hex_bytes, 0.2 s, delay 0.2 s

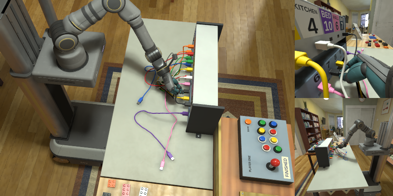R 166 1177 749, 74 66 -10, -13 -1 -99, 0, tips 9 35 104, 14 46 106, 6 37 54. Base. Camera 1262, 0 86 52, 100 0 0

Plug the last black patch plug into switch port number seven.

8197D7806800800800FFF800800800800800800800800800800800800
